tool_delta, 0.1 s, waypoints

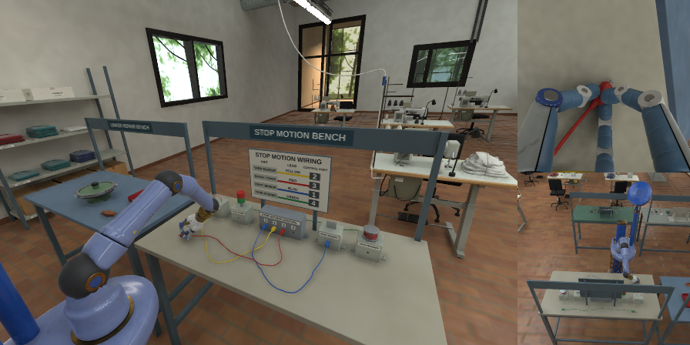R -426 726 998, -69 71 14, -18 -35 92, 7, tips 0 -14 144, 4 2 139, -13 10 145. Base. Camera 1604, -2 37 93, 100 5 0

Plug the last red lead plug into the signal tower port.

R502501498499499500497t500520488i488493492m525481480 B499500500
